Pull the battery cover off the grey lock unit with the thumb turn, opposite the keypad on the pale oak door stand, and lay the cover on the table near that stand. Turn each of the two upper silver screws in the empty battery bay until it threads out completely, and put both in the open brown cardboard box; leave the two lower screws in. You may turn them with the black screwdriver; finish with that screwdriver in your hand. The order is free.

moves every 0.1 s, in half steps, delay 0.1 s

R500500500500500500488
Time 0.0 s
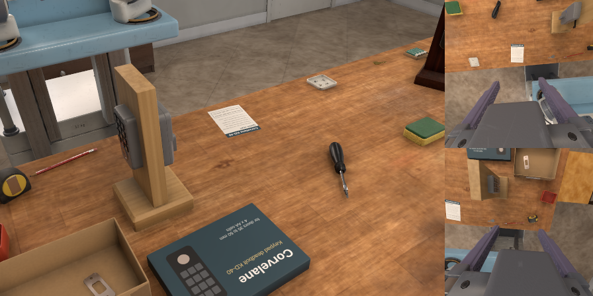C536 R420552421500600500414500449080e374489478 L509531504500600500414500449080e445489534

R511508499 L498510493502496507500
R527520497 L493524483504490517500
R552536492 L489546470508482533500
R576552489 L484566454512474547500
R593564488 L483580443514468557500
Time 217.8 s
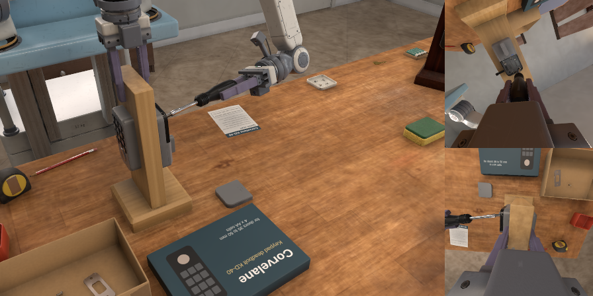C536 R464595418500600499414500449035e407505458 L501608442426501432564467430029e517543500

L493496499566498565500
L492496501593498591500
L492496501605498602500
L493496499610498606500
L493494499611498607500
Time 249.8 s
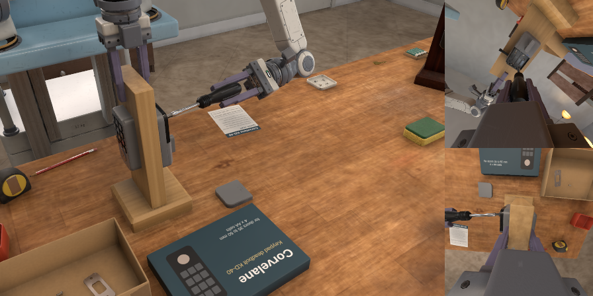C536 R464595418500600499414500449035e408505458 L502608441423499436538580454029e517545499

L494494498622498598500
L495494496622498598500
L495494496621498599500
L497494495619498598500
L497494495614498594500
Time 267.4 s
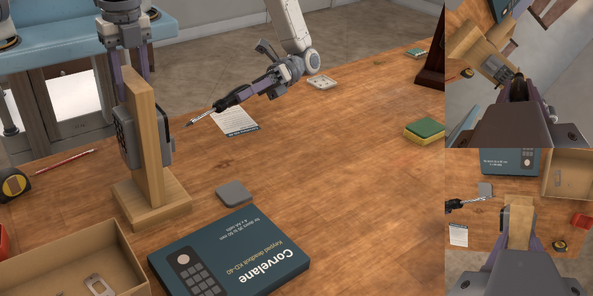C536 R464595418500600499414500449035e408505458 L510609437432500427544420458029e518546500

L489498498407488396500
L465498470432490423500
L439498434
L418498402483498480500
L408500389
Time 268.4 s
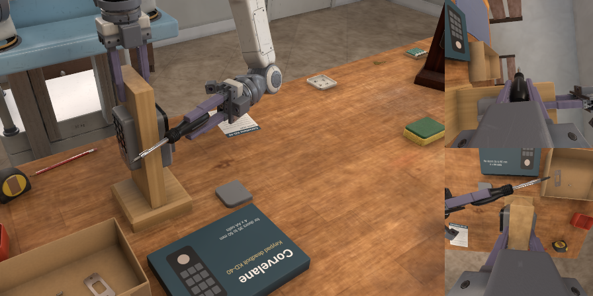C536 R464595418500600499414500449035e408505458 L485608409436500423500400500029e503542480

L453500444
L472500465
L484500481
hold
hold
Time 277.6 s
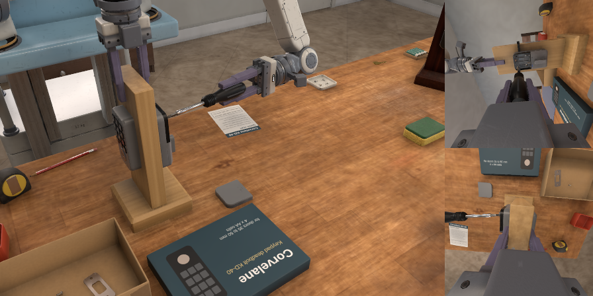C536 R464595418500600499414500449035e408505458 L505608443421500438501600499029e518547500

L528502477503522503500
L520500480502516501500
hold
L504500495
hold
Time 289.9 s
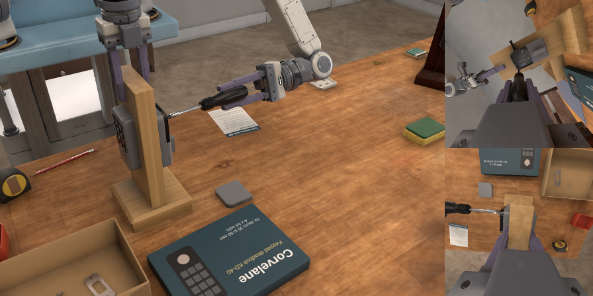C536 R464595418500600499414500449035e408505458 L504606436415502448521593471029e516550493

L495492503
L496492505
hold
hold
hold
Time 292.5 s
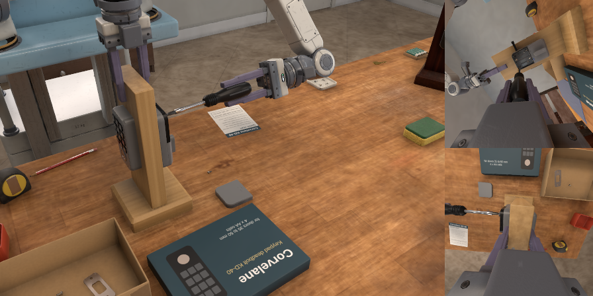C536 R464595418500600499414500449038e408505458 L506606438415501448519593470029e517551495

L531520519499496502500
L564508545500486500500
R500494500 L589502569500474500500
R500474500 L604496590500460500500
R500448500 L605492604500452500500
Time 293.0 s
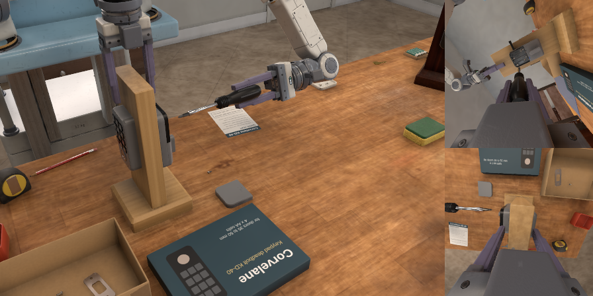C536 R464595418500600500414500449056e408505458 L515609445420499440521593471029e522554504

R502418501 L602488612500446500500
R509402505500502500500 L596486618500442500500
R543408530500514500500 L592482622500440500500
R578430557500530500500 L590482623500440500500
R603466576500554500500 L583484615500444500500
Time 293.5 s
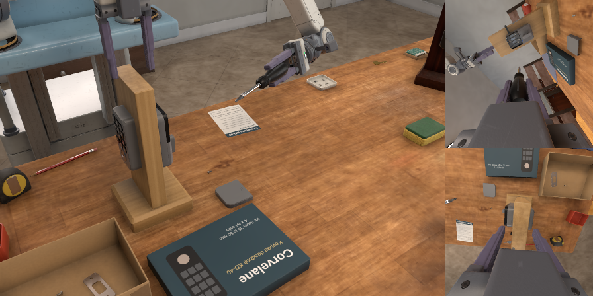C536 R467579420500600500412500452056e408504461 L535606467447499415530593480029e526547528

R611500580500574500500 L574486601500450500500
R602540575500586500500 L560488581500460500500
R590576567501590498500 L546490563500470500500
R568612556501588498500 L528494540500480500500
R550640543501586498472
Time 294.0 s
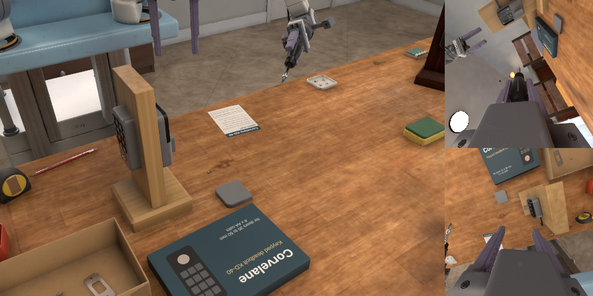C536 R487583434500600500400500500056e421512464 L548604484475499403534593490029e524543542

R537656537500582500500
R532664533500580500500
R529666533498578499500
R528668529500574497500
R520670523500558497500
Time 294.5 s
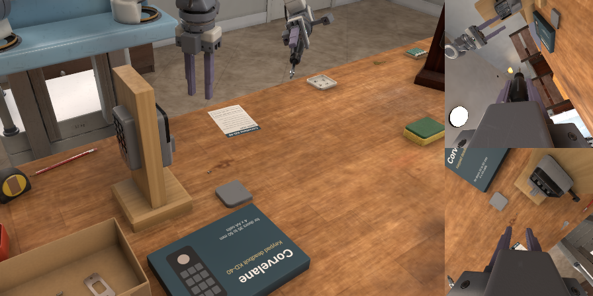C536 R494613442499600500414499552028e432524464 L549604486478499403535593491029e524542543

R514668515501542498500
R508656509
R503638505
R500610503
R499584502
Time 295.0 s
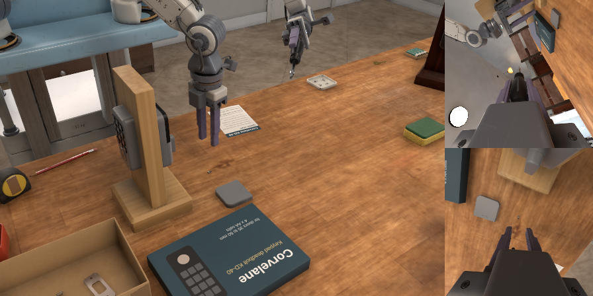C536 R497644444499600501428499570028e440540462 L549604486478499403535593491029e524542543

R500552500
hold
hold
R500502500
hold
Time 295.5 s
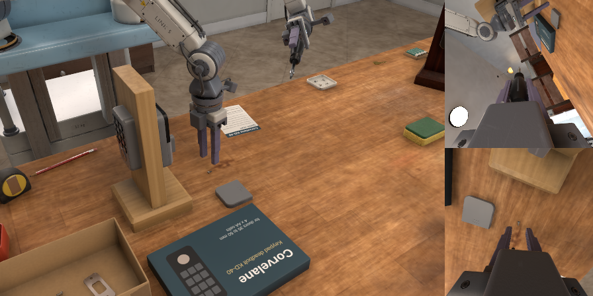C536 R497653444500600500428500570028e442544462 L549604486478499403535593491029e524542543

hold
R500508500
R500516500
R500530500
R500538500
R499542502
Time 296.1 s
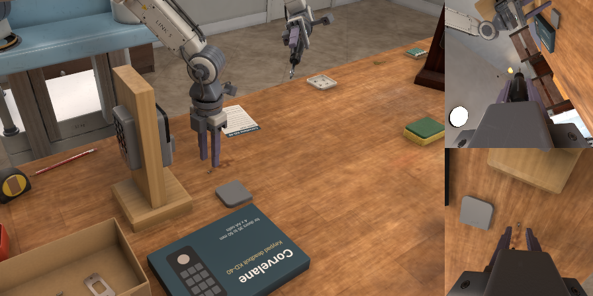C536 R497656444500600500428500570028e442547462 L549604486478499403535593491029e524542543

R500538500
R500532500
R500524500
R500516500
hold
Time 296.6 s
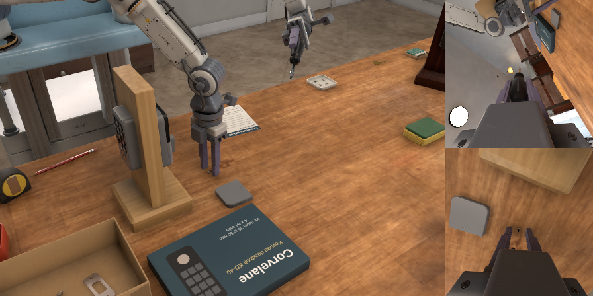C536 R497662444500600500428500570028e444551461 L549604486478499403535593491029e524542543

hold
hold
R500500500500500500472
hold
hold
hold
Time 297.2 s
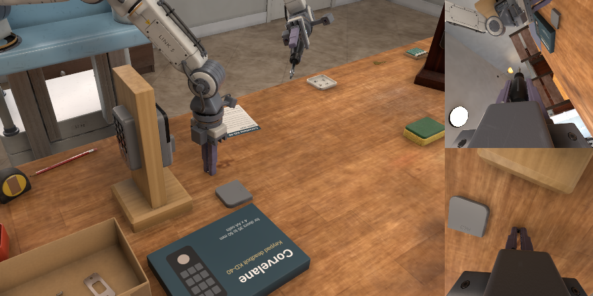C536 R497663444500600500428500570005e444551461 L549604486478499403535593491029e524542543

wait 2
R500470500
R500434500
R500386500
R498352499
R498328496
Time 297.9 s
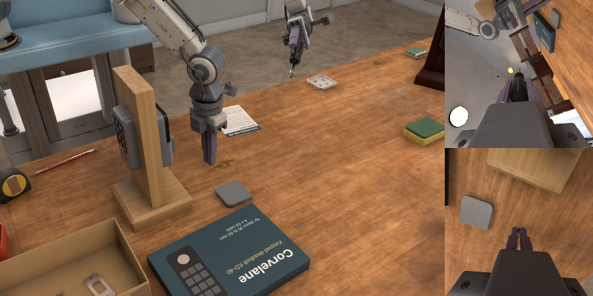C536 R497649444500600500428500570005e441541462 L549604486478499403535593491029e524542543

R497318492
R498316490
R496316489
R496314489
R495314488
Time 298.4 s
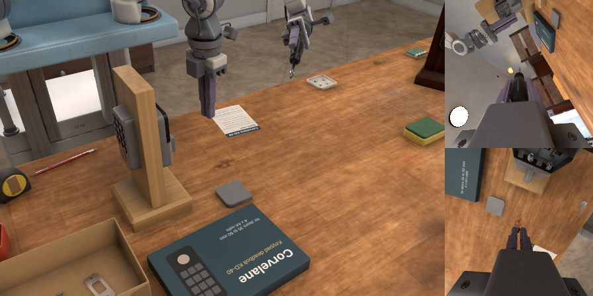C536 R497614442500600500428500570005e431524464 L549604486478499403535593491029e524542543

R489318480
R478328468
R450356438
R423388409
R398424385
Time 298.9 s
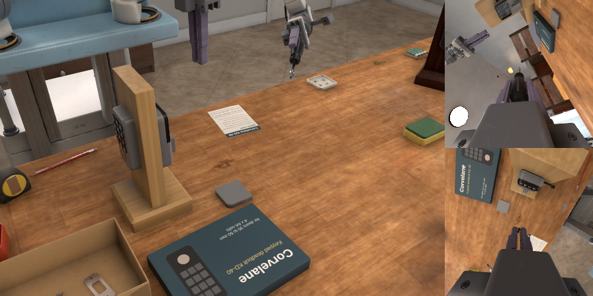C536 R491582434500600500428500570005e423515462 L549604486478499403535593491029e524542543

R385452374
R376476369
R373490366
R371496365
R373504366
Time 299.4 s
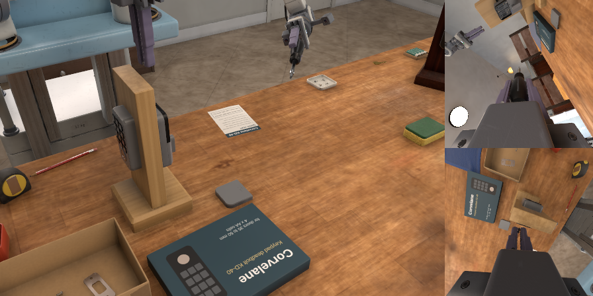C536 R467576409500600501428500570005e409508453 L549604486478499403535593491029e524542543

R380524370
R388554376
R401590385
R414616394
R423632399
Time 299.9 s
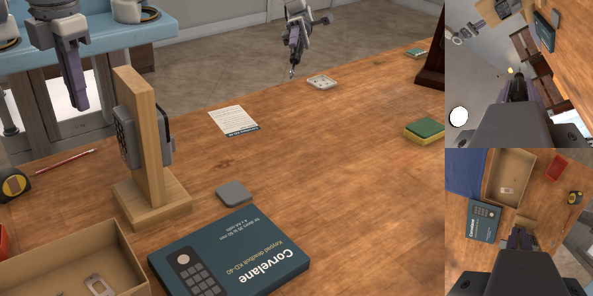C536 R446587385500600501428499570005e402511442 L549604486478499403535593491029e524542543

R428638403
R429642404
R429644404
R431644406
R433646410
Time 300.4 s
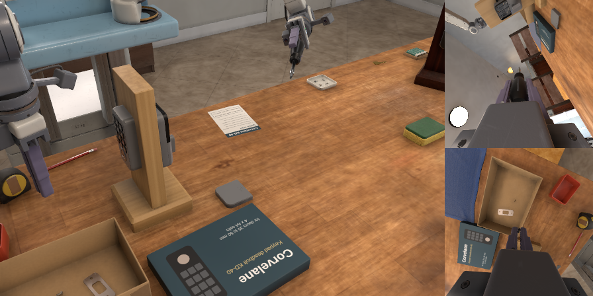C536 R432615366500600501428499570005e400525426 L549604486478499403535593491029e524542543

R445656426
R459664446
R477658469
R488644487
R495616496
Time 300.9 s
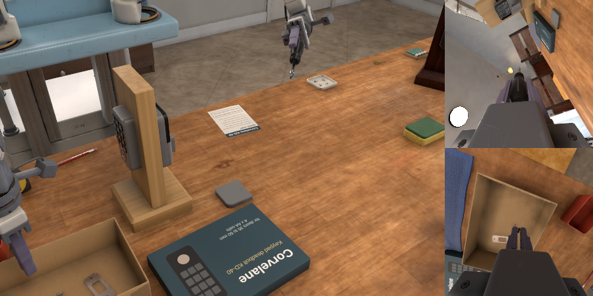C536 R425645356500600501428499570005e399546414 L549604486478499403535593491029e524542543

R498592499
R500564500
R500544500
R500530500
R500524500
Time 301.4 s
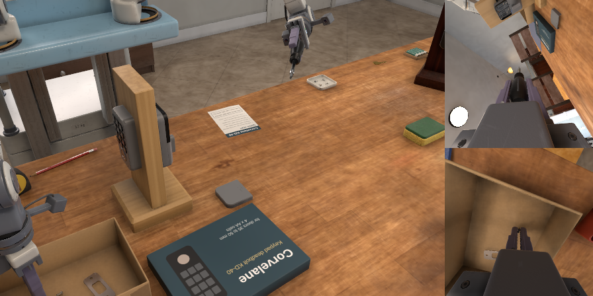C536 R424658356500600500428500570005e400555412 L549604486478499403535593491029e524542543

R500516500
hold
hold
hold
hold
R500500500500500500519
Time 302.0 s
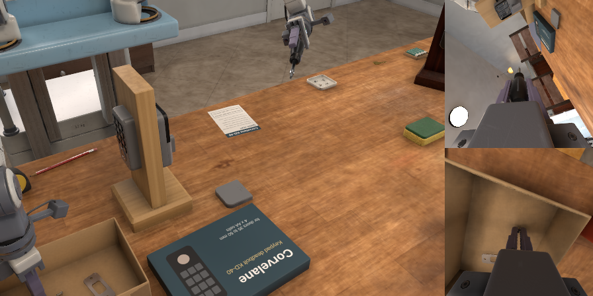C536 R424661356500600500428500570005e400556412 L549604486478499403535593491029e524542543

hold
hold
hold
hold
hold
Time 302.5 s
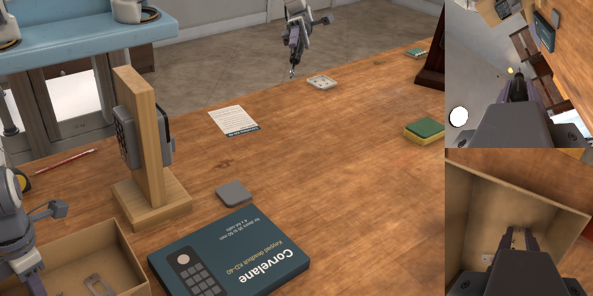C536 R424661356500600500428500570024e400556412 L549604486478499403535593491029e524542543

R500488500
R500466500
R500436500
R499406502
R499384502
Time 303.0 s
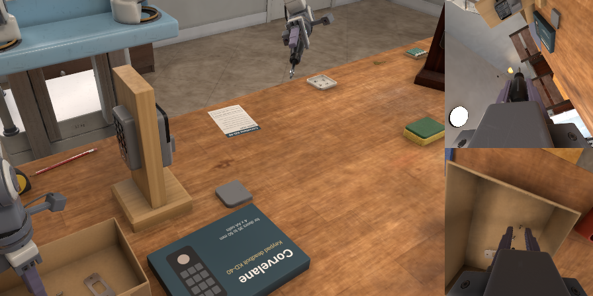C536 R424653356500600500428500570024e399551413 L549604486478499403535593491029e524542543

R500372500
R500374500
R500384500
R500404503
R499424502
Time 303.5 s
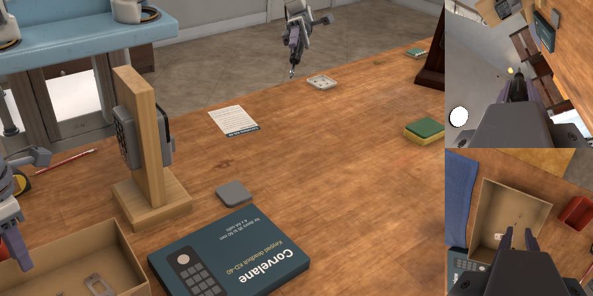C536 R425630356500600500428500570024e398537417 L549604486478499403535593491029e524542543

R499448502
R500470500
hold
R500494500
hold
